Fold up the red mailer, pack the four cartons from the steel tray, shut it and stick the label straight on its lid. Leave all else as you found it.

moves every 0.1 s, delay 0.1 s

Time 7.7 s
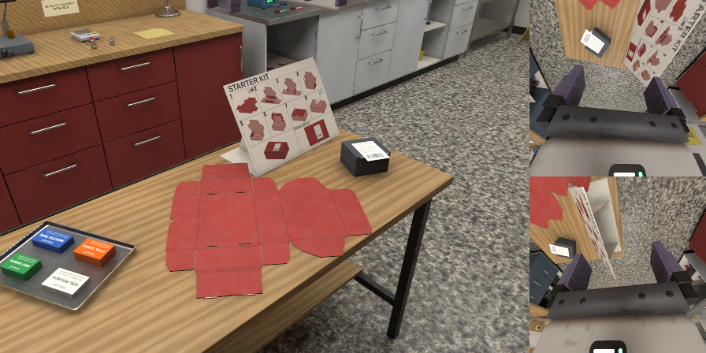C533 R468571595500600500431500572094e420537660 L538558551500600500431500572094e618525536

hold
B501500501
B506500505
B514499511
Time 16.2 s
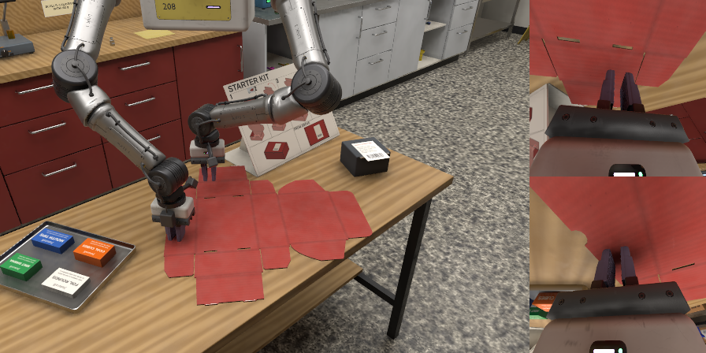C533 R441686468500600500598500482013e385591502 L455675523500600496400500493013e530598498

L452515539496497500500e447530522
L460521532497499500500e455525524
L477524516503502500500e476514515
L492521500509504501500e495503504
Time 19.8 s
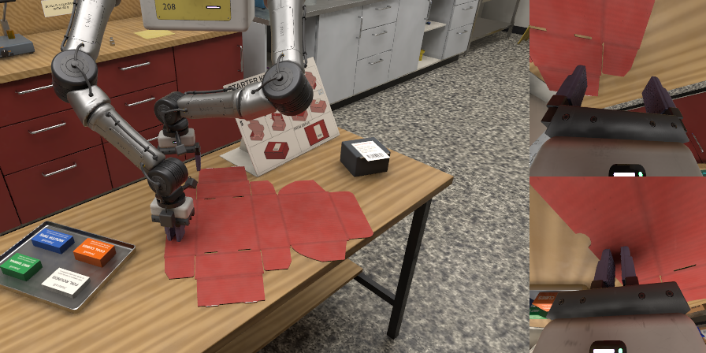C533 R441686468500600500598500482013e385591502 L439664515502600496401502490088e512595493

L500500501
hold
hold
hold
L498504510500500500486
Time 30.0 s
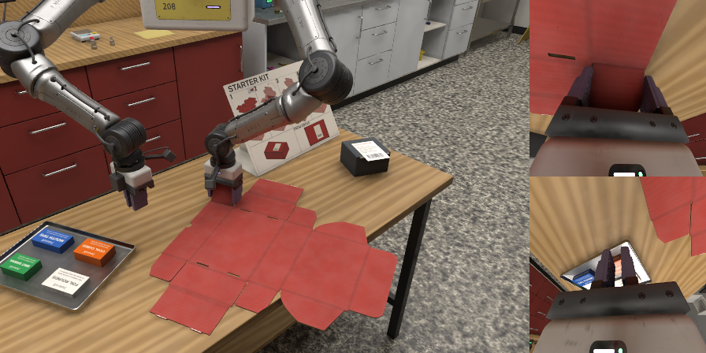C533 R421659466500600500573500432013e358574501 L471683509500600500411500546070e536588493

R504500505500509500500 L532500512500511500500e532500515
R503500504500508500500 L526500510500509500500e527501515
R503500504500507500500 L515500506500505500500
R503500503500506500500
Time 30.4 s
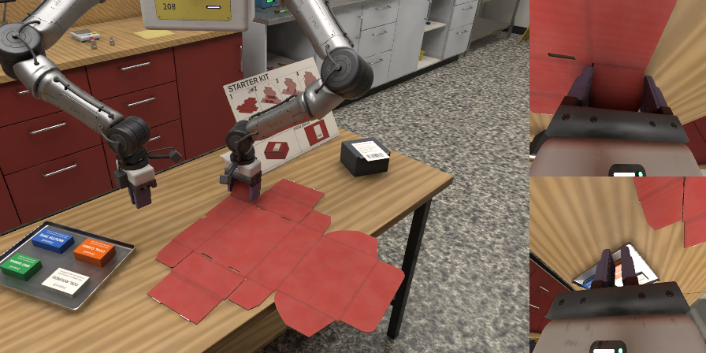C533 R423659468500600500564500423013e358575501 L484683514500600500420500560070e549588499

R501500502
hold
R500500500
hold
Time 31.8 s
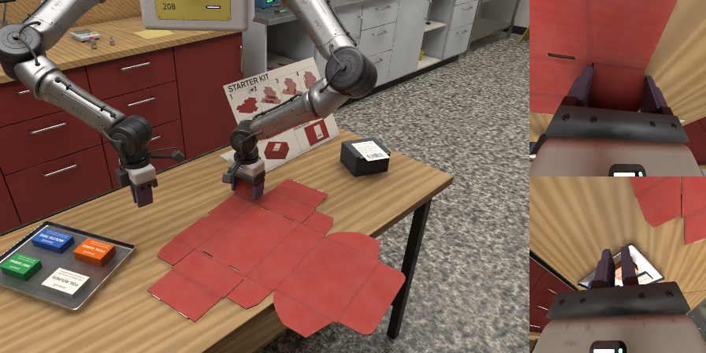C533 R424659469500600500558500419013e358576501 L487683514500600500423500563070e551588500

R515504514500508500500 L533500515500513500500e531498521
R515504514501509500500 L531500514500513500500e531496522
R515503514501509500500 L531500513500514500500e529495523
R516503514500509500500 L531500513500514499500e527494522
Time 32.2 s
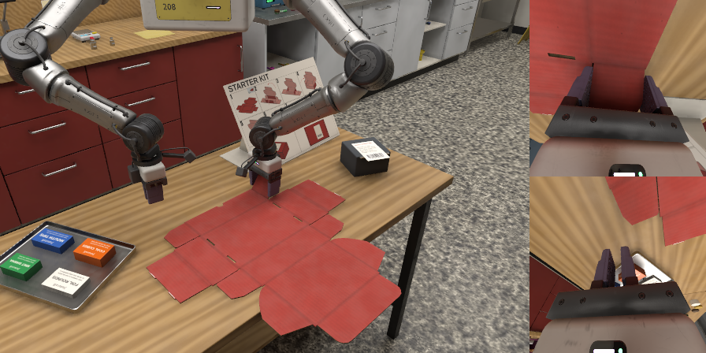C533 R430661475500600500548500412013e361579501 L500683520500600500437499577070e563586508

R516504515500510500500 L530500512499514499500e523492518
R517504516500510500500 L526500511500514500500e520492516
R517504516500510500500 L523500509500514500500e518493516
R517504516500510500500 L519500507500513500500e514494512
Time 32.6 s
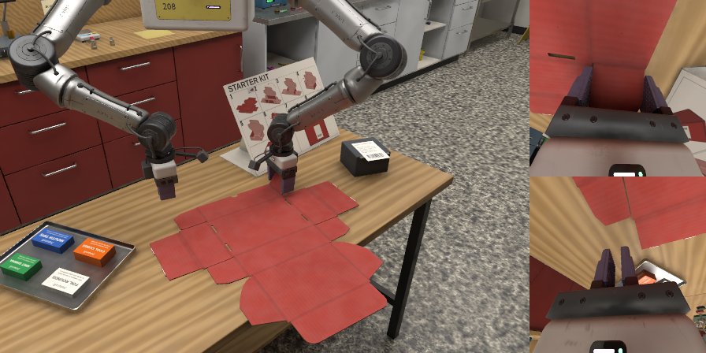C533 R437662481500600500535500407013e365583502 L512683525500600500455500589070e573583515

R517504516500510500500 L515500505499513500500e511495510
R517504516500510500500 L511500503499514500500e509497510
R516503515500510500500 L509500502500515500500e506497507
R516504516500510500500 L506500500500514499500e504498505
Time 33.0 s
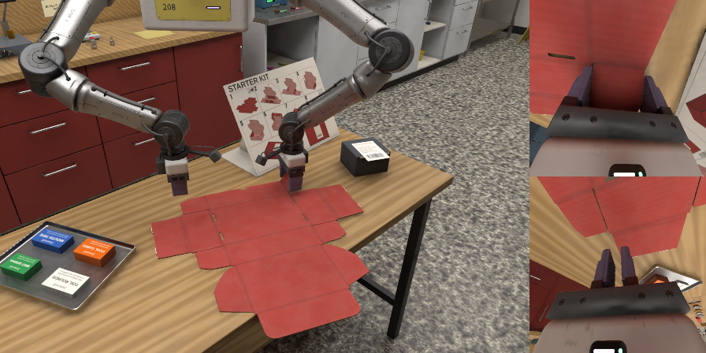C533 R444664487500600500522500402013e369587503 L519683527500600500474500596070e578581520

R516504515500510500500 L503500498500514499500e503500505
R516504515500509500500 L500500497500514500500
R515504514500509500500 L499500497500515500500
R515503513500509500500 L496499497499515500500
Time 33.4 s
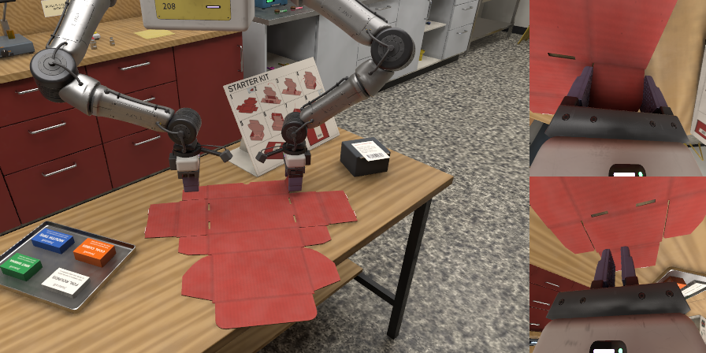C533 R451665494500600500508500400013e374591504 L520683527500600500494500600070e579581522

R514503513500508500500 L494499496499515500500e496502495
R513503513500508500500 L495501498500510500500e498504499
R512503512500507500500 L497501499500505500500e500504503
R512502511500506500500 L499502500e500503503
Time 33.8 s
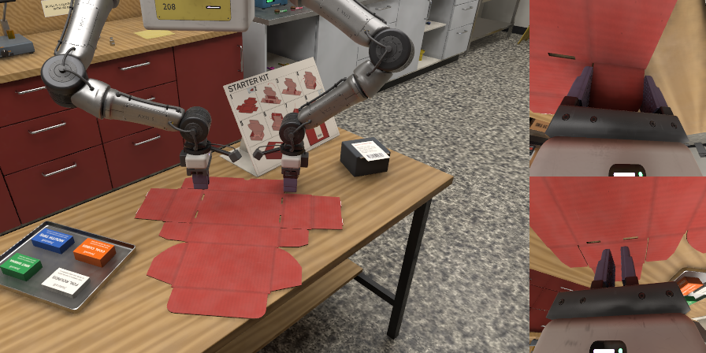C533 R456667499500600500496500400013e379595506 L519683526500600500514500599070e578581520

R510502509500506500500 Le500501501
R506502506
hold
hold
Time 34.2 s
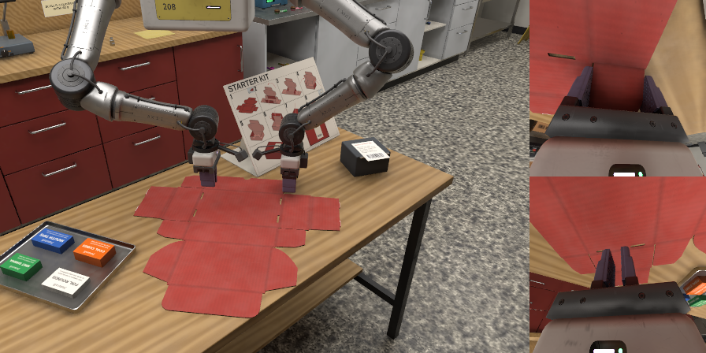C533 R460667503500600500488500401013e382598507 L518684526500600501515499599070e578582520

hold
R499506500 L500502499500501500518
R498511501 L499498500
R499510501 L497481502499500500500
Re501498499 L497461503499499500510
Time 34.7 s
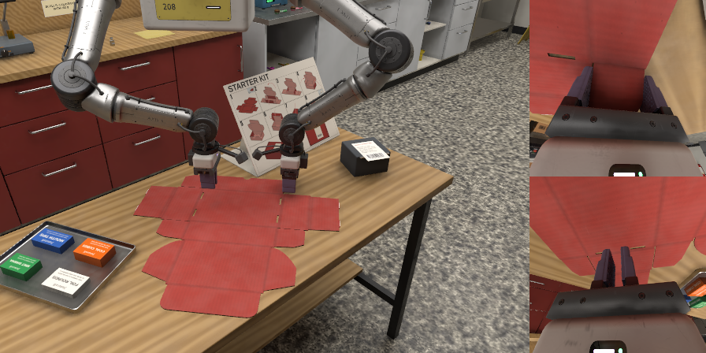C533 R460670503500600500488500401013e382599508 L518683526500600501516499599072e578582520

R501500500 L504453498
L513457491500499500480
L526470481
L537483473500499500468
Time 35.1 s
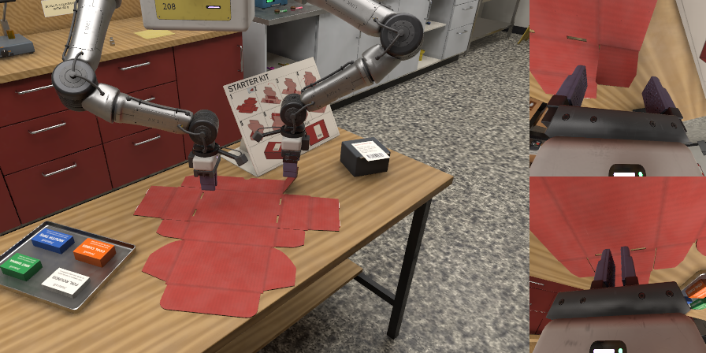C533 R460671503500600500488500401013e383598508 L520667525500600500515500599086e585572523

L546493466500498500500
L548499464500498500472
L546504464500498500500
L541507465500499500476
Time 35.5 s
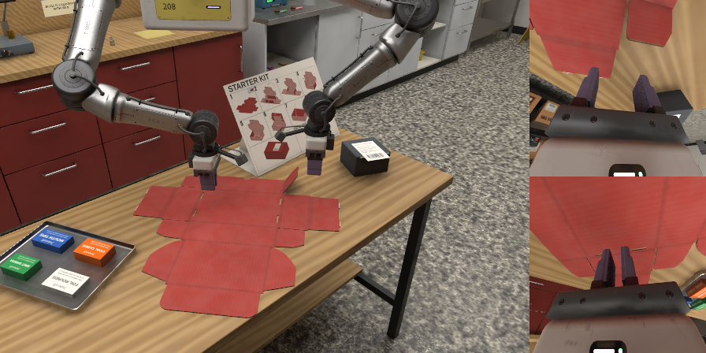C533 R460671503500600500488500401013e383598508 L537663512500600500513500599050e593560531

L536511465
L533514467499500500481
L528515470
L523514475
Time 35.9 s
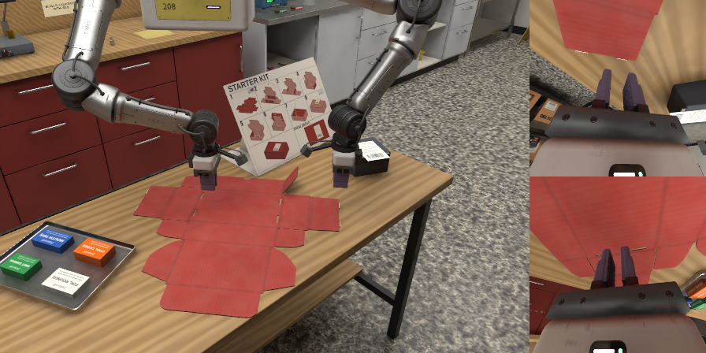C533 R460671503500600500488500401013e383598508 L552667498499600500512500599017e593558531

L513509485500500499500
hold
hold
hold
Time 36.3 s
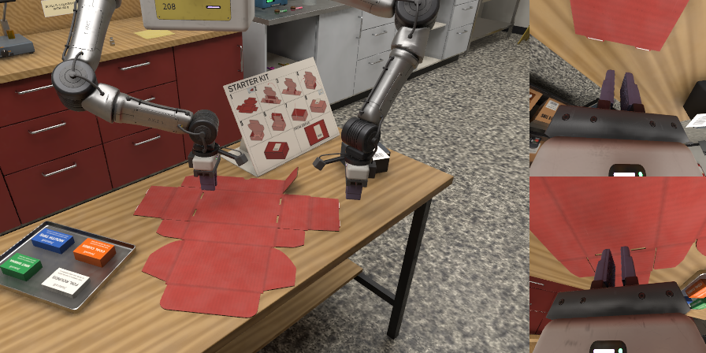C533 R460671503500600500488500401013e383598508 L558671491500600500512500599013e591559528

R500516501 L500517499
R500531501 L499533499
R499536503 L497539500500501500500
R499530502500501500500 L498532500
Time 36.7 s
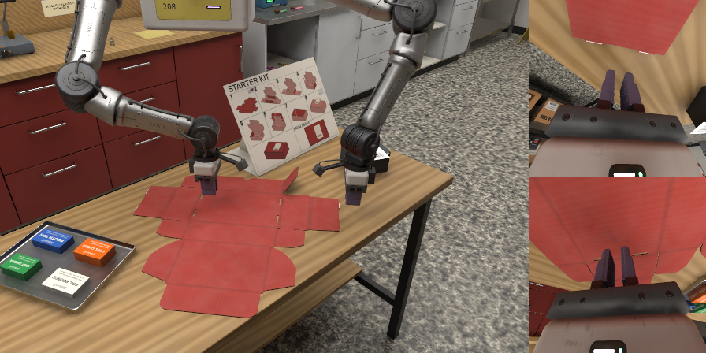C533 R460677503500600500488500401013e384601510 L558677491500600500512500599013e589563525

R500520501 L500521499
R500511500 L501511499500500500500
R500506500 L500505500
R500505499 L500504500
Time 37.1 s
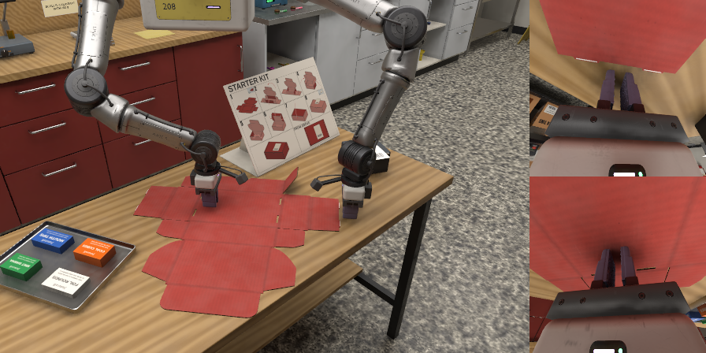C533 R460686504500600500487500401013e386605513 L558687491500600500513500599013e585570521

hold
R500504500
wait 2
L497502500500502500500
L494501500500504500500
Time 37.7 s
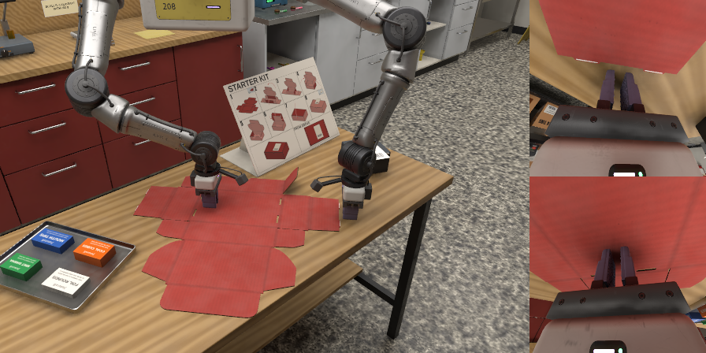C533 R460686504500600500487500401013e387605513 L558687491500600500513500599013e584570521

L489500501
L488500502499502500500
L491500501493501501500
L493499501487500503500
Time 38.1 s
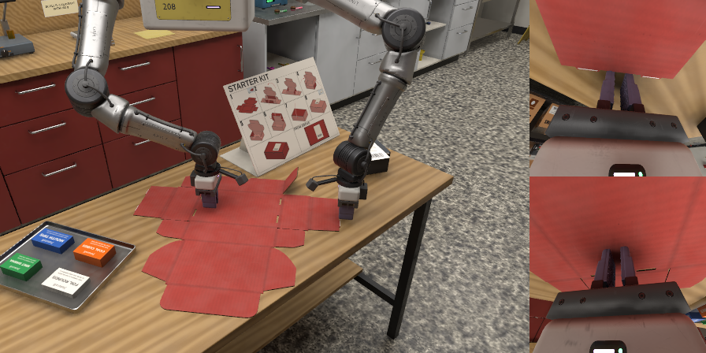C533 R460686504500600500487500401013e386605513 L555687491501600499517501599013e584571521

L493498502484499504500
L493498502485498504500
L493495502493497505500
L492492502502496506500
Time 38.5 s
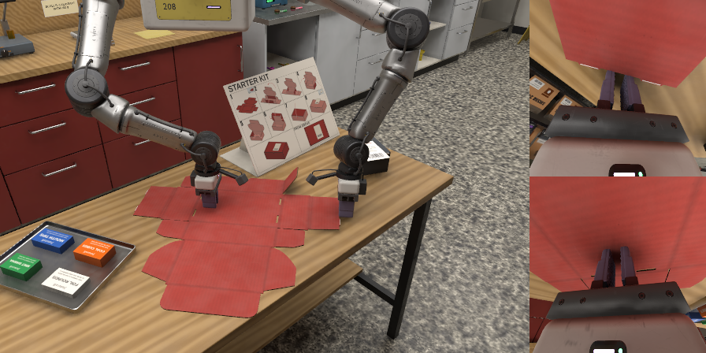C533 R460686503500600500487500401013e386605513 L555686491498598479514522597013e588572528

L492490501509498508500e499485487
L491489500513501509500
L491488500514503510500e496485483
L487483500512503514500e502490498
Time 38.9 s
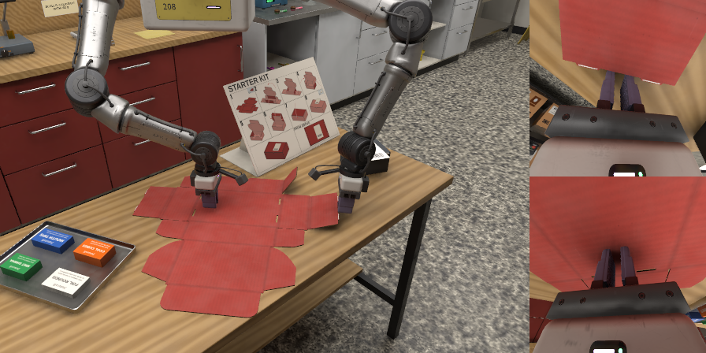C533 R460686503500600500487500401013e386605513 L553682491489599492511510599013e588567525

L479474503510503520500e510493515
L470464504508502524500
L461461505505502523500
L455463505503501520500
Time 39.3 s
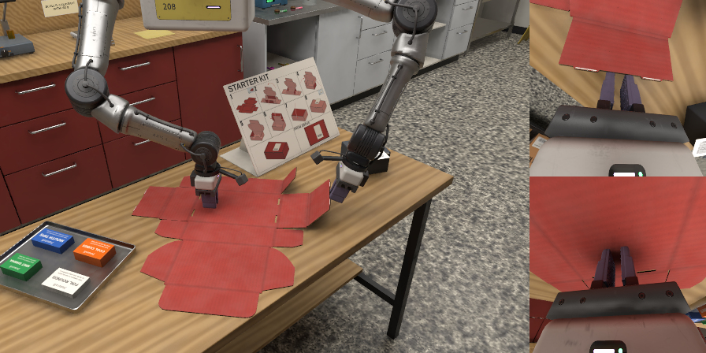C533 R460686503500600500487500401013e386605513 L545671492463593505513500599013e591563529

L450469507502500517500
L448477507502500515500
L446485508502500512500
L446493508501500510500e489511484
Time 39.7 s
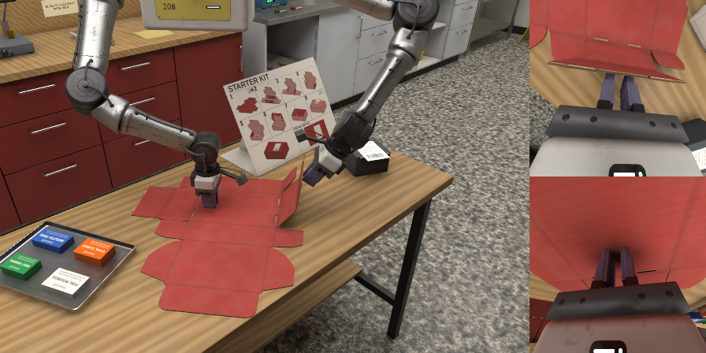C533 R460686503500600500487500401013e387605513 L525659495444582508514500599013e592562531

L446502508501500507500e484514477
L447508507501500505500e479516472
L446513507
L451513507
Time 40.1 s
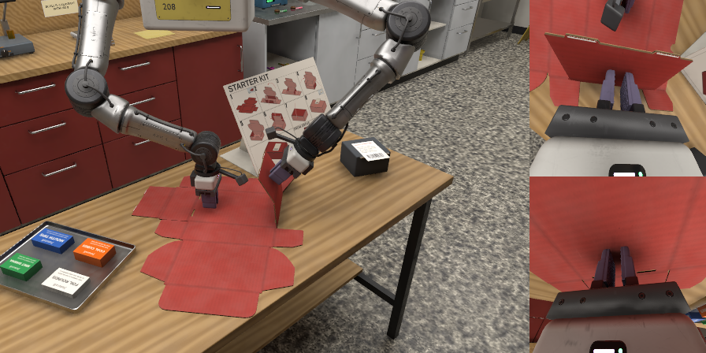C533 R460686503500600500487500401013e387605513 L503661498437577509513500599013e586568522

L467509505
L491501503499500497500
L515489501499500490500
L530478499498500484500
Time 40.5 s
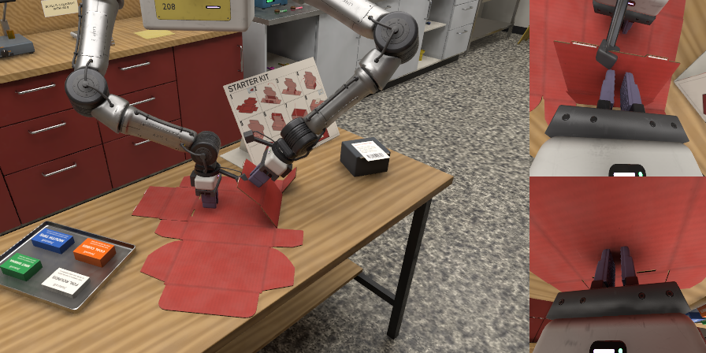C533 R460686503500600500487500401013e387605513 L492663500439578508514500599013e578572513

L536474507498500480500
L534475526497500477500
L527481546497500476500
L516491562497500477500
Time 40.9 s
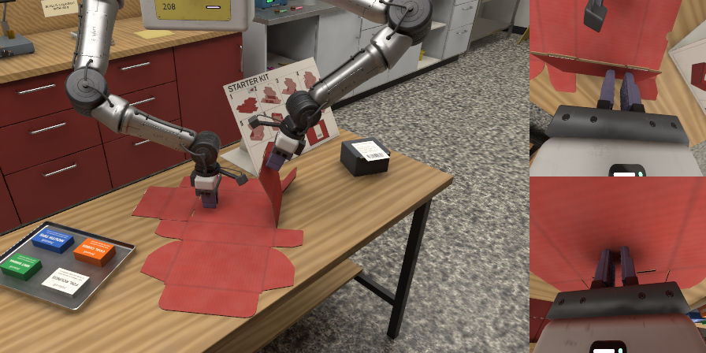C533 R460686503500600500487500401013e387605513 L506653506463593505514500599013e585561518

R498496501 L504503567498500479500e496523504
R493480502 L493516563498500481500e480539489
R479467503 L483529545498500483500e463551478
R455468504 L474541519498500484500e448556471
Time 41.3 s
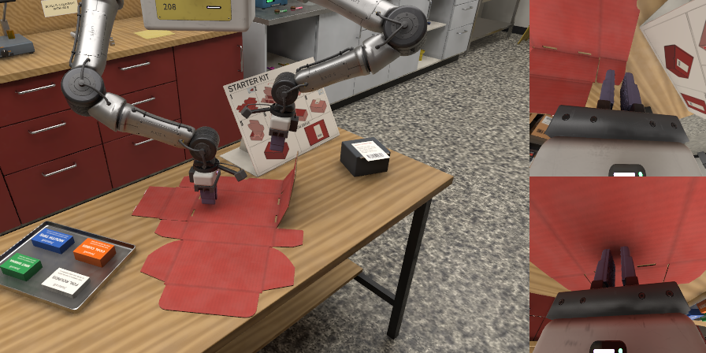C533 R458681504500600500487500401013e384604512 L507656531491600501513500599013e584569521

R434478508 L473542500498500486500e448547473
R422485510 L481530494499500491500
R421490511e428476516 L492515496500500495500
R424495511e432475522 L499505498
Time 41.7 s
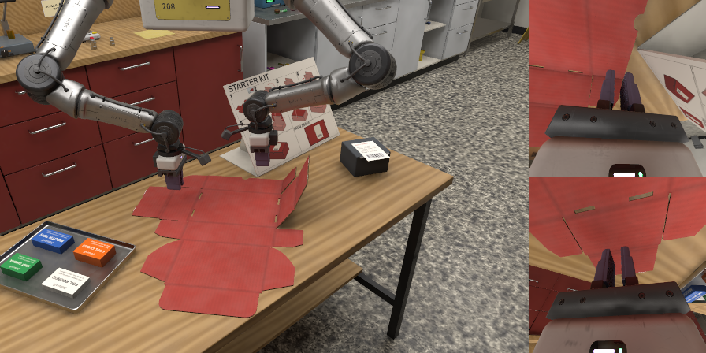C533 R432672507500600500487500401013e360596513 L498670532507600499513500599013e566588511

R430499509e441477525
R438501508e452480526
R456502506e467486520
R479502504e485493510
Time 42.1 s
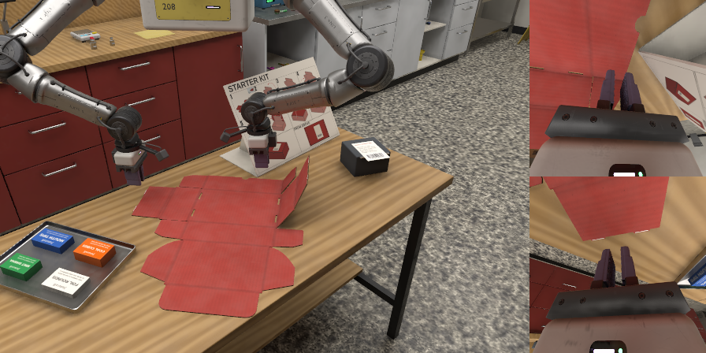C533 R404672511500600500487500401013e336587523 L497670532508600499513500599013e564589510

R495501501
hold
hold
R500515499 L498516493
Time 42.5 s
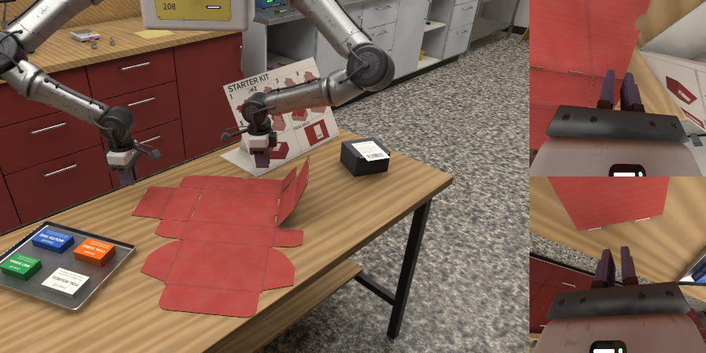C533 R402672512500600500487500401013e332585525 L498670532508600499513500599013e564589510

R501530497 L498531486
R501535497 L498535484500499500500
R501529497500499500500 L498529487
R500519499 L498520492
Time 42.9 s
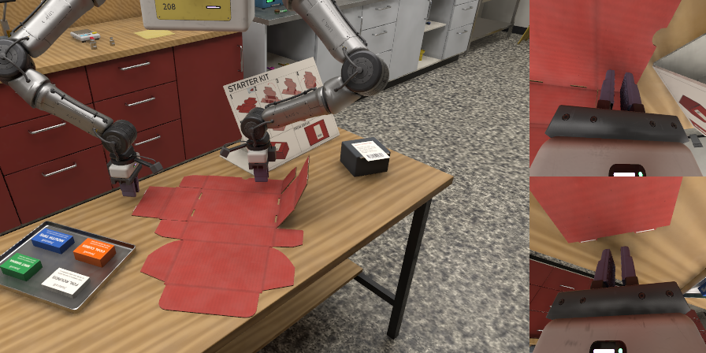C533 R402683511500600500487500401013e335590526 L497681527508600499512500599013e561592510

R500510500 L499511496
R500505500 L500506499
R500505500 L500505500
hold
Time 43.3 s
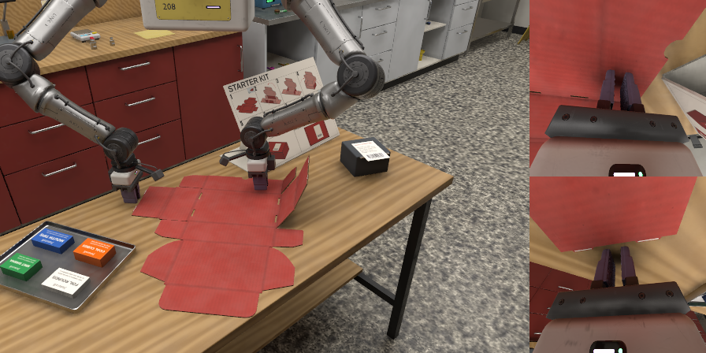C533 R402687510500600500488500401013e337593526 L496686525508600499512500599013e559595510

L500503500
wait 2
R503501500500499500500
R505500499500497500500 L500504500
R510499499
R512499499499498500500
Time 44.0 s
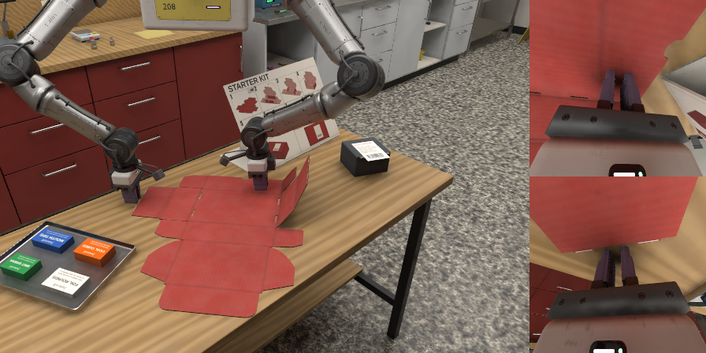C533 R402687510500600500489500401013e338593526 L496686525508600499513500599013e559595511

R509499499494499500500
R509498500487500500500
R508497502484501500500e499508509 L500504501
R507497503484501500500
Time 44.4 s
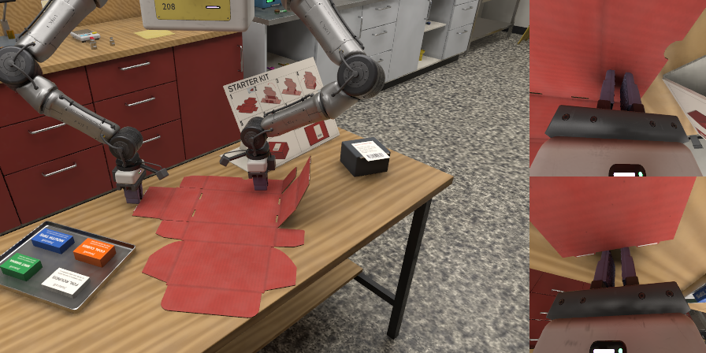C533 R404687509498600491490491401014e339595526 L496686525508600499513500599013e559594511

R507495502492503497500
R507491503502504493500
R508486501511501486500
R512480500515497480500
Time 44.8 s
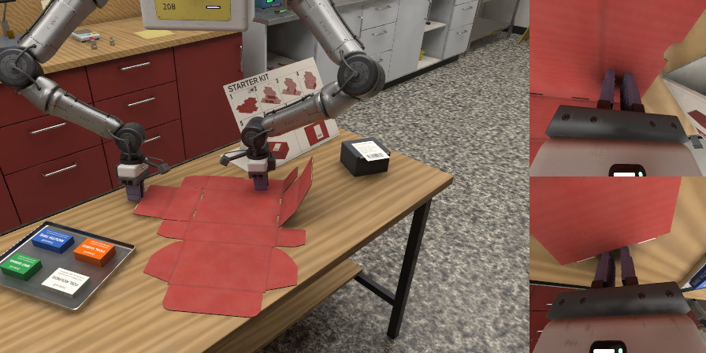C533 R405685510499598480486480403013e337596529 L497686525508600499513500599013e559594511

R521470498512496474500
R530462497505497472500
R538459497500498474500
R542461496499499479500
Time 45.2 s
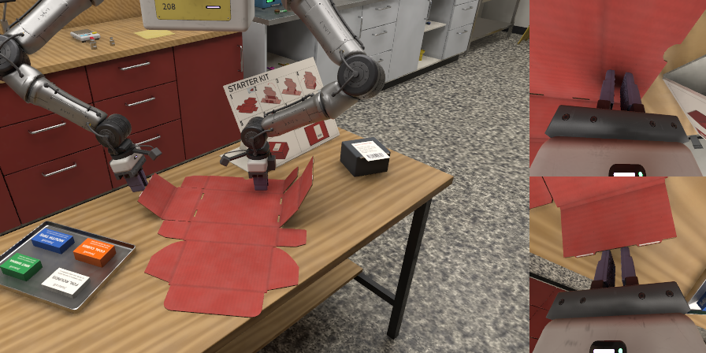C533 R412674509530595495487499401013e330587529 L496686525508600499512500599013e559595511

R547467495499500483500e509501491
R551474494498500485500e517508488
R553484494498500487500e524515487
R553492494499500489500
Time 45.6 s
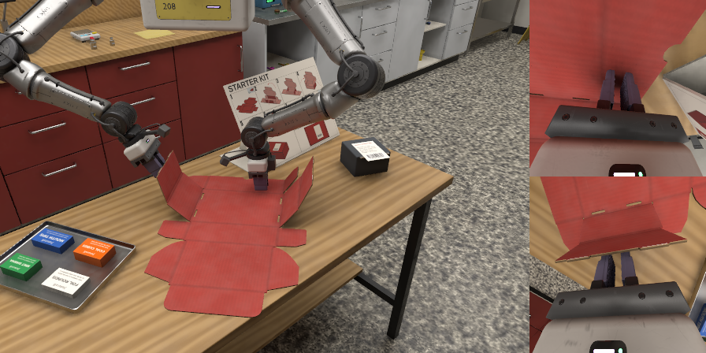C533 R430660507553584493487500401013e333587526 L496686525508600499512500599013e559594511

R553500494499500492500
R553507494499500495500
R554512494500500497500
R551513494
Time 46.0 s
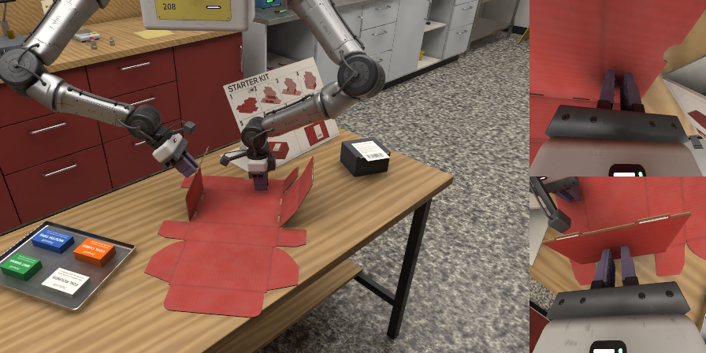C533 R452659504563577492488500401013e347596521 L496686525508600499512500599013e559595511

R536510496
R515504499500501501500
R485487503500501506500
R462469508501500512500
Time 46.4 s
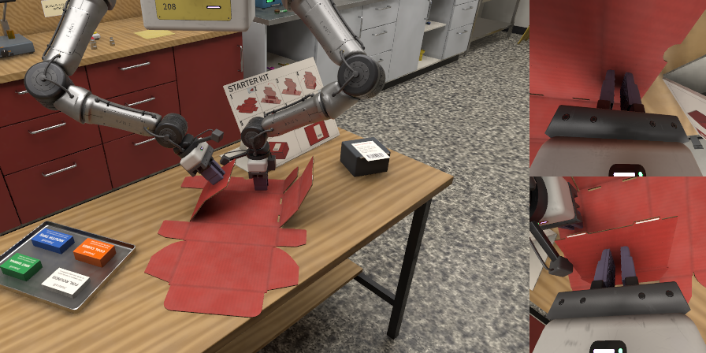C533 R468663502564577492487501401013e361603518 L496686525508600499513500599013e559595511

R446464518501500516500e460468495 L499504501500500499500
R441470531502500517500
R440481545503499517500
R442493552503499516500
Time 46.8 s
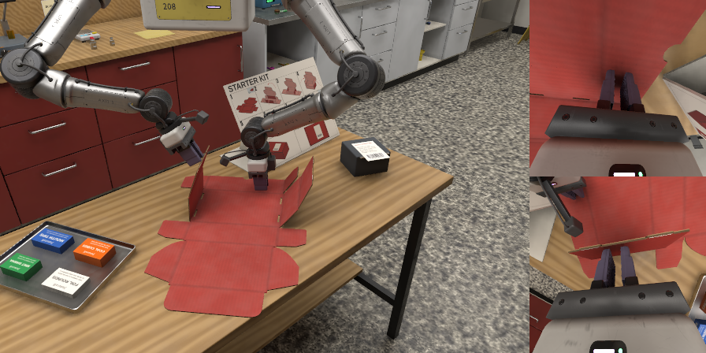C533 R449651509548588493487500401013e348593517 L496686525508600499513500599013e559595511

R447511555502500514500
R453526554502500511500
R464530546501500508500
R475525533501500505500
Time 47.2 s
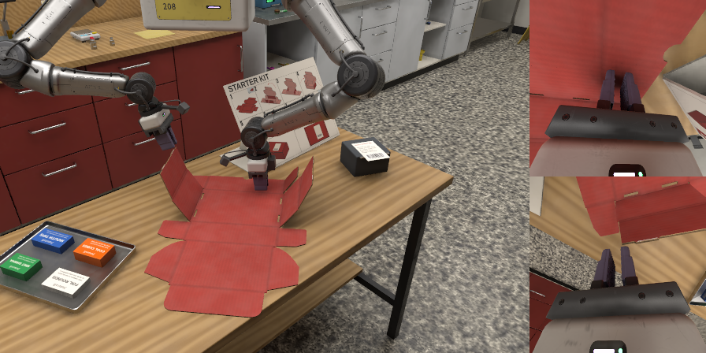C533 R428654530530595496487500401013e334592529 L496686525508600499513500599013e559595511

R487515518
hold
hold
hold
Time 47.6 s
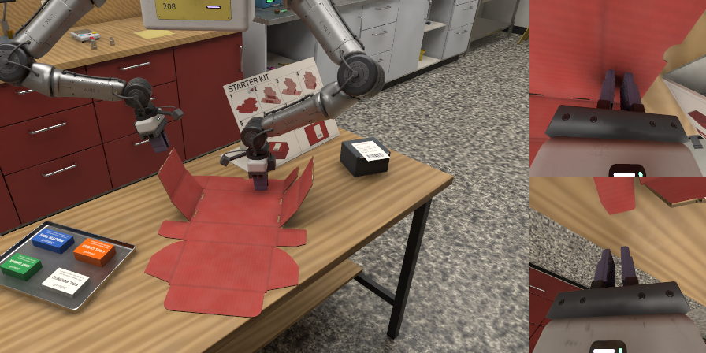C533 R422661539526596497487500401013e331594536 L496686525508600499512500599013e559595511

R499523498500499499500e503504500
R500545496500498499500e510512501
R508554496501498507500e530524492
R518547497502499517500e550531482
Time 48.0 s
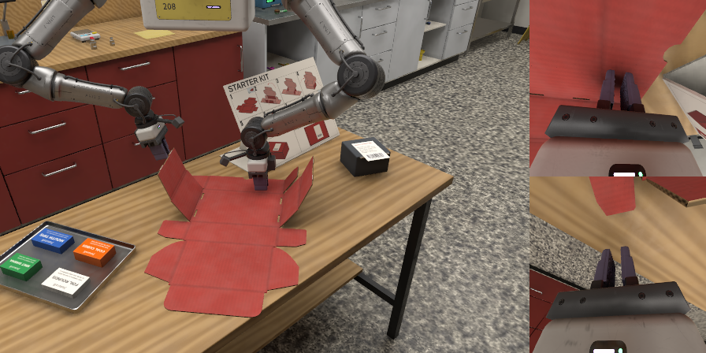C533 R422669538527596497488500401013e333597536 L496686525508600499513500599013e559595511

R520534498502498521500
R514523499501497518500
R505513499500497510500
R501507500500499504500 L500505501
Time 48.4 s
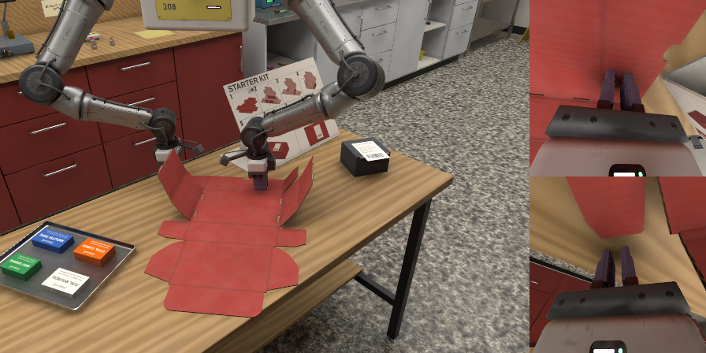C533 R429685537504600500491500400013e352607529 L496686525508600499513500599013e559595511

R498504500
R499504500 L500506501
hold
R500502501
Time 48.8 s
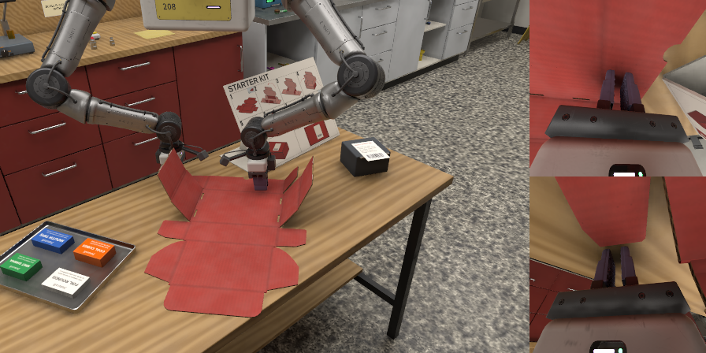C533 R429687537500600500492500400013e354608529 L496686525508600499513500599013e559595511

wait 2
R501501501
R503500501
R507499500
R510499499499500500500
R507499499493500500500
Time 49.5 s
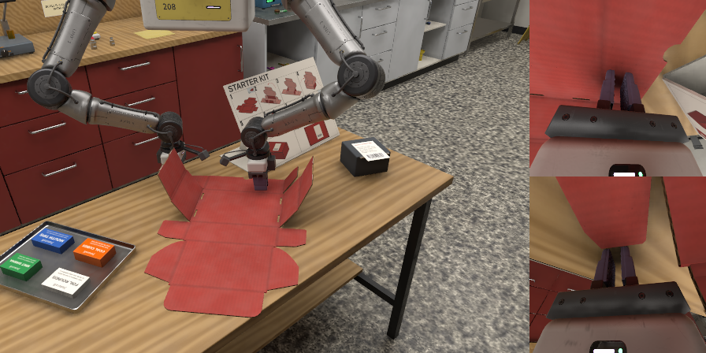C533 R431687537500600500492500400013e356609528 L496686525508600499513500599013e559595511

R507498499487500500500
R508497499483500500500
R508497500484501499500
R510494500488503497500
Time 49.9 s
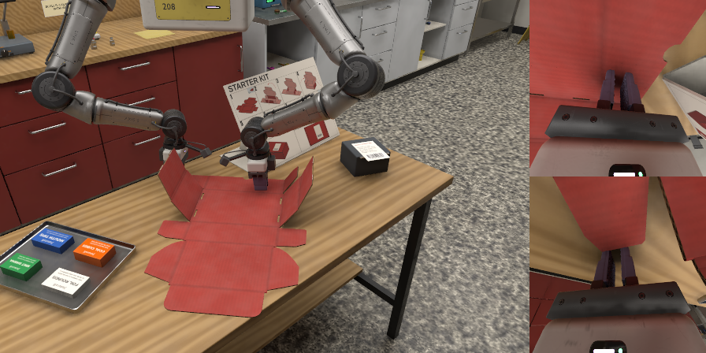C533 R431686537497599485492485401013e357611531 L496686525508600499512500599013e559595511

R512489500493504493500e499501502
R518478498495498482500
R525471496494490472500
R535471494494488466500
